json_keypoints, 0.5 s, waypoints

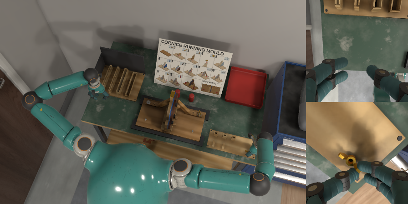R 353 -579 28, 0 0 -100, 71 -70 0, 1, tips 0 -5 141, 12 8 143, -12 18 146. L 396 303 177, 0 0 -100, 1 -100 0, 28, tips 0 23 146, 12 -22 147, -12 -22 147. Base. Camera -265 -246 1718, 41 15 -90, 28 -96 -3
{"right": {"points": [352.8, -579.2, 148.3, 344.9, -571.2, 28.4, 360.2, -586.1, 28.3], "thumb": [0.0, -5.3, 141.2], "index": [11.5, 8.4, 143.0], "middle": [-11.5, 18.0, 146.3]}, "left": {"points": [396.8, 303.9, 296.8, 396.6, 279.4, 176.9, 396.1, 327.4, 176.7], "thumb": [0.0, 23.4, 145.8], "index": [11.5, -21.9, 146.7], "middle": [-11.5, -21.5, 146.5]}, "base": [0.0, 0.0, 0.000]}

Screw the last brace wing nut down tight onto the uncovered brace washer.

{"right": {"points": [351.0, -569.9, 276.8, 343.7, -562.9, 156.8, 358.8, -576.0, 156.8], "thumb": [0.0, -3.6, 140.3], "index": [11.5, 5.2, 141.5], "middle": [-11.5, 18.3, 146.3]}, "left": {"points": [396.8, 303.9, 296.6, 396.7, 279.3, 176.7, 396.2, 327.4, 176.5], "thumb": [0.0, 23.3, 145.9], "index": [11.5, -21.6, 146.6], "middle": [-11.5, -21.2, 146.5]}}
